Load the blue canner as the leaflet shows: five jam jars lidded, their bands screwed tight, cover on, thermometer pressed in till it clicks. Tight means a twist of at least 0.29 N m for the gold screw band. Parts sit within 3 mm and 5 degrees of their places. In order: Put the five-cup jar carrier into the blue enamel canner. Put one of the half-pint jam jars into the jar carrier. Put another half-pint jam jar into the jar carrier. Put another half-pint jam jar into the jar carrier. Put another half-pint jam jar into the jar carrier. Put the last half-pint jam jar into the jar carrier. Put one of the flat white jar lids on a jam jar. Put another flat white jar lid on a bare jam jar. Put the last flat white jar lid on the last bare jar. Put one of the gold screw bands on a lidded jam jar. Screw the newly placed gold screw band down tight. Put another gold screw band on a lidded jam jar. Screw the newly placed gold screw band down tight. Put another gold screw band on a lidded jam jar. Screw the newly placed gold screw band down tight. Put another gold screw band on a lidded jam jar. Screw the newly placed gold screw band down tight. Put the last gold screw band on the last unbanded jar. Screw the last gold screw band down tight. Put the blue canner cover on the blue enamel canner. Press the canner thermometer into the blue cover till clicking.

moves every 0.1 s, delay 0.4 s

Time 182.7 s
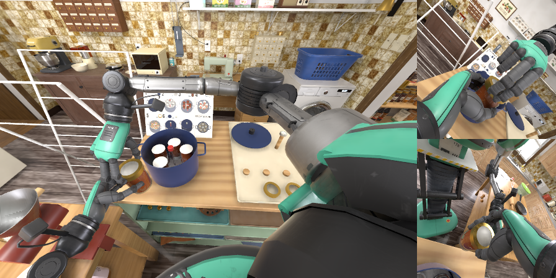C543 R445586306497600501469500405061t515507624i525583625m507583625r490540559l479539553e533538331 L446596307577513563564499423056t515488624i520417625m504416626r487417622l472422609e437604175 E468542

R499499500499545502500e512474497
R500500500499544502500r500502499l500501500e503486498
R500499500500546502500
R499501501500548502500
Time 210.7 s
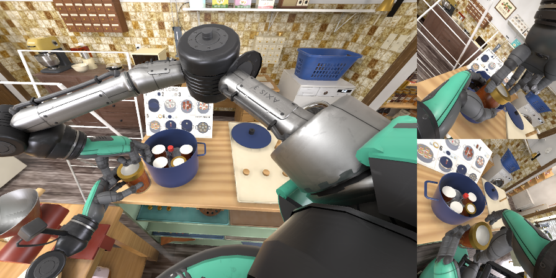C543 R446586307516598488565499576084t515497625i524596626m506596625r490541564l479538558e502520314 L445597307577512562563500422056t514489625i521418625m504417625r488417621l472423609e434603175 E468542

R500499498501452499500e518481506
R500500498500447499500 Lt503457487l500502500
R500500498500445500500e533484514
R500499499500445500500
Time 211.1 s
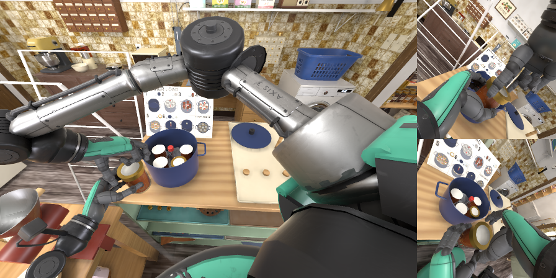C543 R446586306517598491552499586084t515497625i524596626m506596625r490540566l479539559e503518314 L445597307577512562563500422056t514489625i521418625m504417625r488417621l472423609e434603175 E468542

R501499499500445500500
R501500499500445500500e550497518
R502500499500444500500
R502500499500444500500e553505513
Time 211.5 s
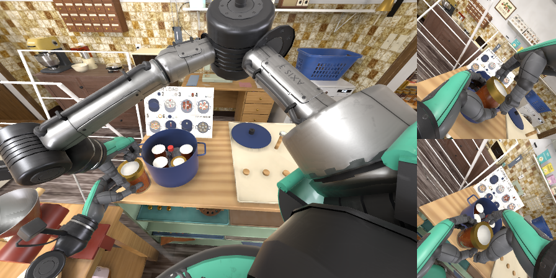C543 R446586306519598507473499596084t515497625i524596626m506596625r490540566l479539559e513511318 L445597307577512562563500422056t514489624i521419625m504418625r488417621l472423609e434603175 E468542

R502501500500446499500
R502500501500451499500
R502500501499456500500
R501500501499460500500
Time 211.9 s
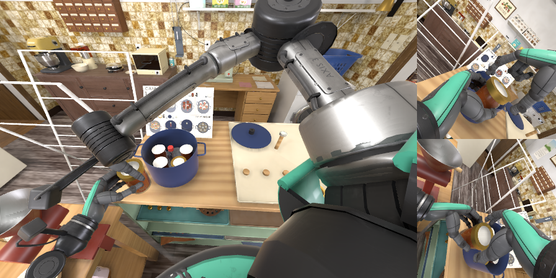C543 R446586306511598517418499557084t515497625i524596626m506596625r490540566l479539559e531510325 L445597307577512562563500422056t514489624i521419625m504418625r488417621l472423609e434603175 E468542

R500501502499463500500
R500501502499464500500 Lt504456487r500506499
R500500502499463499500e501538509
R500500501499459499500e494554511
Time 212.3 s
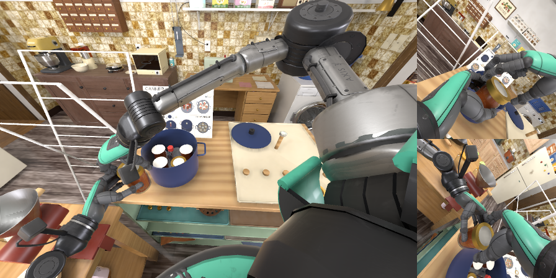C543 R446586306496598520402500483084t515497625i524596626m506596625r490540566l479539559e547513328 L445597307577512562563500422056t514489624i521419625m504418625r488417621l472423609e434603175 E468542

R501501502499454499500t500502500i500498500m500498500
R501501502499450499500t500504501i500499500
R500500502499446499500t500514501i499494501m500493500r500500497l500500498
R499500500499446499500t500503500i500497500m500497500r499500500l501500500
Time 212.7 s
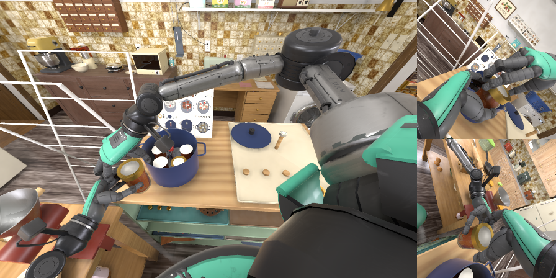C543 R446586306487598516423500436084t515497625i524596626m506596625r490540566l479539559e551521330 L445596307577512562563500422056t515489624i521419625m504418625r487417621l472423609e434603175 E468542

R499500500500449498500t500505500i500497500m500497500r500500499e451505492
R499500500500460498500t500513499i500493500m500493499r500501498l500500498
R499500500500472499500t501529497i499485500m500485498r500500497l500500497
R500500500500485499500t502532496i499484500m500484498r500500497
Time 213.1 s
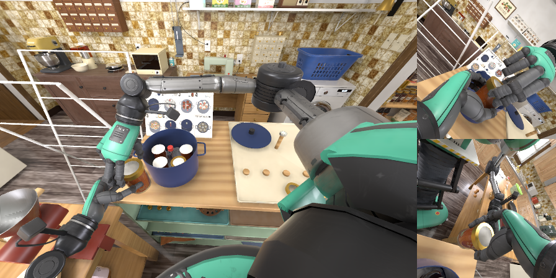C543 R446586307479598502484499401072t515505626i524593626m506592625r490540565l479539558e541537332 L445596307577512562563500422056t515489624i521419625m504418625r487417621l472423609e434603175 E468542

R501500499501494499500t501533493i499483498m500483497r500500497l501501498
Rt501534493m500483497l501501498 Lt505456488i500524496r500506500l501501500
Rr500500497l501501498
R500500499500502499500r500500497l500500498
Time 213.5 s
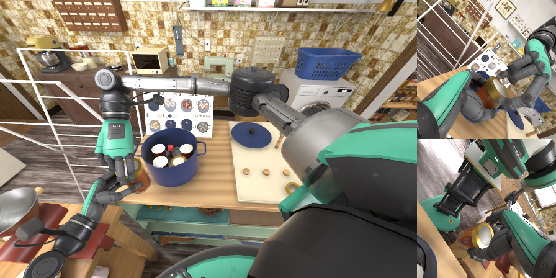C543 R446586307481598491534498406062t516509625i524587626m506586625r490540563l479539557e526538329 L445596307577512562563500422056t514489624i521419625m504418625r487417621l472423609e435603175 E468542

R500500498500509500500l500500498
R499500498500518500500e516498504
R500500498500530500500r500501498l500501498 Le503498501
R500500498500539500500e537494508 Lt505457488m500513497l499501500
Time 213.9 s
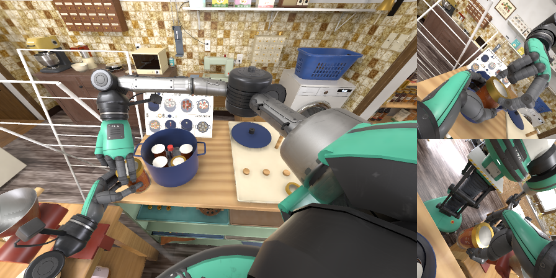C543 R446586307482598491536499407061t516509625i524585626m506585625r490540560l479540554e524538328 L445596307577512562563500422056t514489624i521419625m504418625r487417622l473423609e434603175 E468542

R500503498500546501500 Le503504501
R499500499500549501500r499501499l500501499
R498498499500549502500
R499501499499549501500 Lt505456487i500525495m501514497l500499500
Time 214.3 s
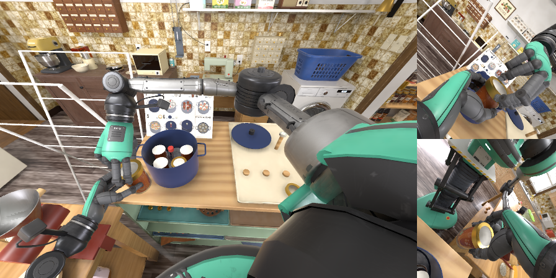C543 R445587307480598498506499400061t516509625i524585626m506585625r490541557l479541552e530539330 L445597307577512562563500422056t514489624i521419625m504418625r487417622l473423609e434603175 E468542

R498500500499546502500
R498500500500542502500e509472496
R498500500500540501500 Ll501501500
R498500500499540501500e497485498
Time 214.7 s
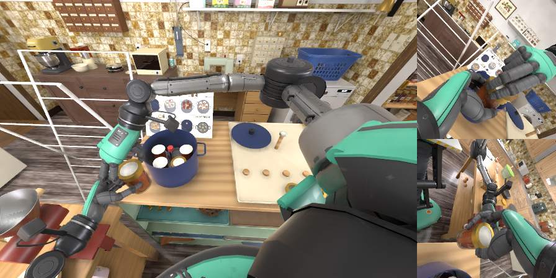C543 R445587307483598510450500414061t516509625i524585626m506585625r490542556l478542551e545534332 L445597307577512562563499422056t515489624i521418625m503418625r487417622l472424609e435604175 E468542

R498499500499541501500
R498499501500544501500 Lt502457488l500502500
R498500502501548501500
R498500502501550502500e461495496
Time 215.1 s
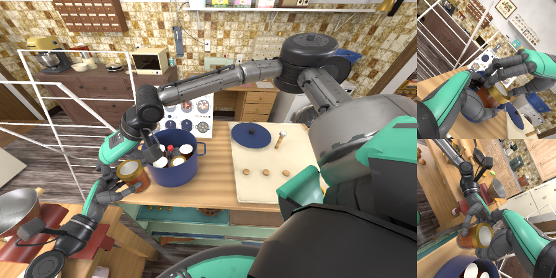C543 R445587307493598518407500464061t516509625i524585626m506585625r490542556l478542551e550523331 L445597307577512562563499422056t516488624i521418625m504417626r487417622l472423609e435604176 E468542

R498500502500551502500 Lr501506499l499500500
R498499502500551501500e452496490
R499500502500549500500
R500499501501541500500
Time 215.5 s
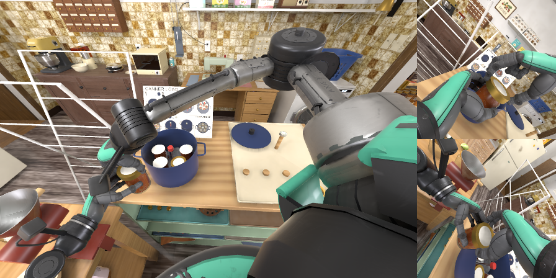C543 R445587307505598519403500525061t515509625i524585626m506585625r490542556l478542551e543522330 L445597307577512562563499422056t516489624i521418625m504417626r487417622l473424609e435604176 E468542

R500499501501532500500t504535494r500501500
R501499501501527500500e475503490
R501500501500526499500
R501500501500526499500e480499490
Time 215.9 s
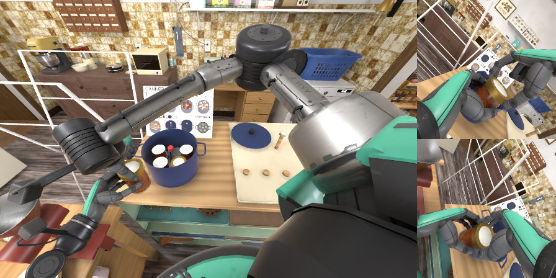C543 R445587307515598512440500580061t515509625i524585626m506585625r490542556l478542551e526520327 L445597307577512562563500422056t516489624i521418625m504417626r487417621l472423609e435604176 E468542

R500500501500526499500e480491487 Ll501501500
R500499501500525500500e481488486 L500499499
R501499500500524500500t509535494i497486499e484489487
R500500500500496500500t513535494e502503502 L500500500500500500500i499525495l500503500
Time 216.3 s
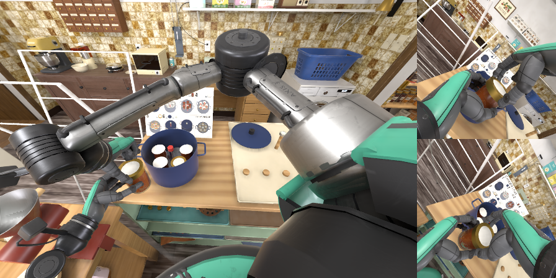C543 R445587307518598506474499597061t514509625i524585626m506585625r490543556l478542551e516522324 L445597307577512562563500422056t515489624i521418625m504417626r487417621l472423609e435604176 E468542

R500500499t515535494e507506506 L500500500
hold
Ll500501500
hold
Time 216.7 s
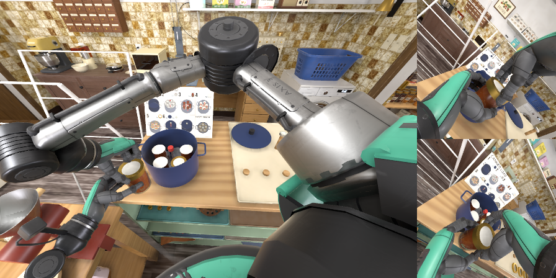C543 R445587307519598500504499600061t509509624i525584625m507586625r490543556l478542551e509518319 L446597307578512561562500421056t515489624i521418625m504417626r487417621l473422609e434604176 E468542

R500500500500502500500
R500500500500510500500e494499496
R501500500500516500500e489493491
R500499500501513500500
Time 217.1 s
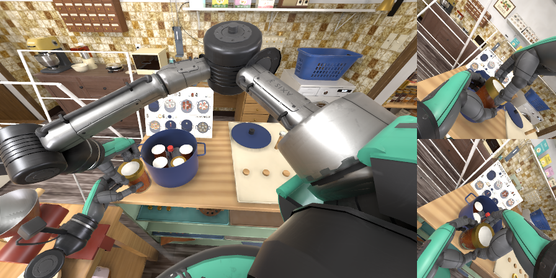C543 R445587307519598502491499600061t516509625i523585626m506585625r490543556l478542551e511519320 L445597307578512561561500421056t515489624i521418625m504417626r487417621l472423609e433603176 E468542

R500499500501507500500
hold
hold
hold
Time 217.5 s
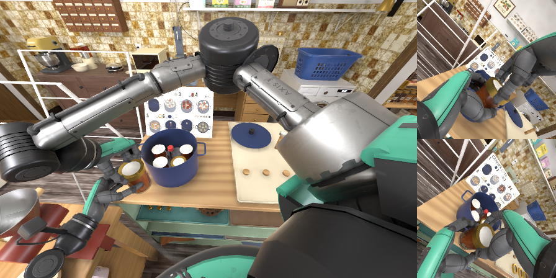C543 R445587307520598500502500600061t515509625i524585626m507586625r490543556l478542551e509518319 L446597307579512561561500421056t514489624i521418625m504417626r487417621l472423609e434603176 E468542

R501499500500498500500 L499500499t502477497i500513499m500507499r500503500l500501500
R501499499500495500500 L499501499t500499500i500501500m500501500r500501500l500500501
R501499499500493500500t510534493i497486499m498482496 Lt500501500i500499500m500499500r500499500l500499500
R500499500500493500500 Lt500501500i500498500m500498500r500498500l500498500
R500498500t503534493m499484497 Lt501501500i500498500m500498500r500497500l500497499
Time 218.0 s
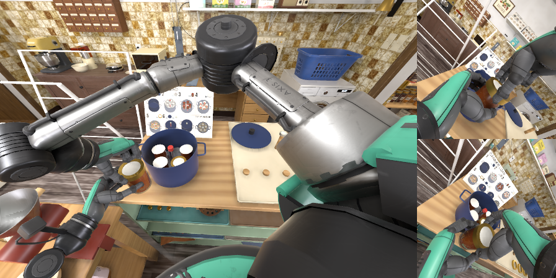C543 R445587307520598500506499600061t514509625i524584626m507586625r490543556l478542551e508518318 L446597307579512560561500421056t514489624i521418625m504417626r487417621l472423609e433603176 E468542

R500498500t498534494i499485499 Lt500502500i500498500m500498500r500497500l500497500
Rt496533494m501485497 Lt501508499i500492499m500492499r500492500l500489500
Rt495533494i500484499 Lt501511500i500487500m500485499r500488500l500487499
Lt501513500i500487500m500483499r500485500l500486497
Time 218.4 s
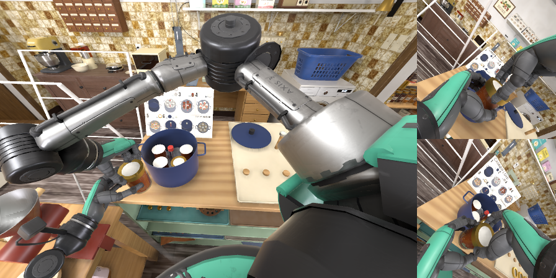C543 R445588307520598501496499600060t523509625i522585626m505584625r490543556l478542551e510517319 L445597307578512561562500421061t514492624i521416626m504415626r487415622l472422609e434603176 E468542

R501498500500499500500t496533494 Lm500491500r500491500l500490496
R507498505501494500500e511493504 L500502497498500502500t500504500m500499500r500497500
R515499513501487500500t497533493 L500505494497500504500m500503500r500502500
R524500525500477500500 L500509490495500507500t500499500
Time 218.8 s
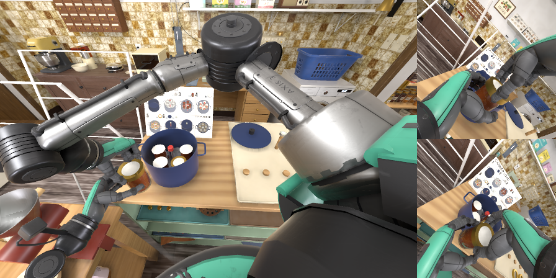C543 R445587307519598501496499600060t522510625i522585626m505585625r490543556l478542551e510517319 L445597307578512561562500422075t515498624i521408625m504407625r487407622l472410609e434604176 E468542

R529500536500469500500 L501512487493500509500
R524499550501464500500e573497519 L501515485491500511500
R516497560501462499500e572501512 L500516484490500512500
R508496565500462499500t499533493i500485498e565506506 L498516484490500511500
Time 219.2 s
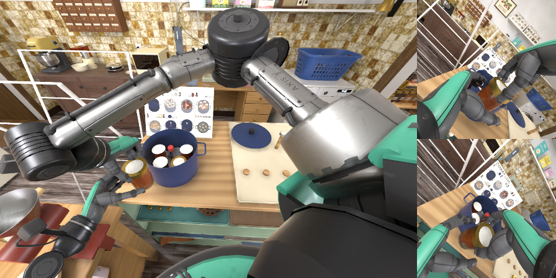C543 R448588310519598504487499599061t518509625i523585626m505585625r490543556l478542551e515515321 L445598306577515561562499422092t515507624i521400625m504399625r487399622l472400605e435603175 E468542

R504496566500463500500 L498513486492500509500
R502496564500465500500 L498509490495500507500
R503496561500467500500 L500506494496500505500
R503496556500469500500 L500503496
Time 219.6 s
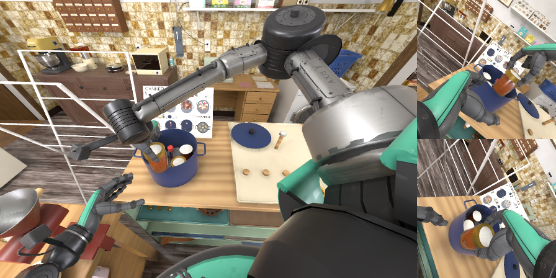C543 R456588325516598511448499586061t517509625i523585626m506586625r490543556l478542551e541515328 L445604301575531559562500422090t515506624i521400625m504400625r487400622l472400605e435601170 E468542

R502496552501472501500
R500496541501478502500 L500500499
R500496528500484502500
R500497515500491501500
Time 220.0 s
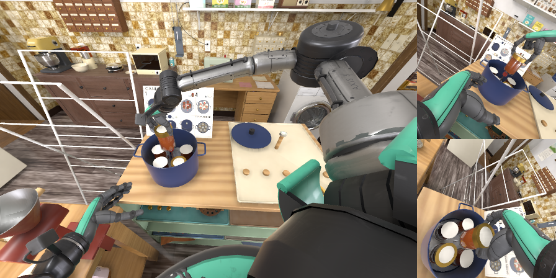C543 R458588354509598517410500544061t515509624i524584625m506586625r490543556l478542551e559520329 L444609296569546555563499422090t515506624i521400625m504400625r487400622l472400605e437600167 E468542

hold
hold
hold
Rt502534494i498486499m500483496
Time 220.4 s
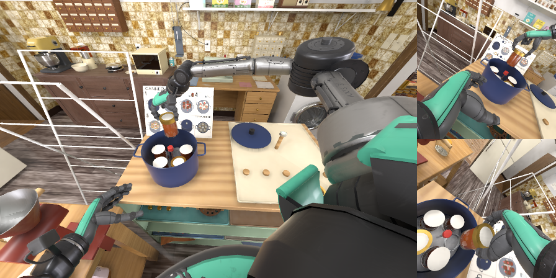C543 R458587371501598519401498514061t515509624i524584625m506586625r490543556l478542551e559526330 L444610295569547555563499422090t515506624i521400625m504400625r487400622l472400605e437600166 E468542

hold
hold
hold
hold
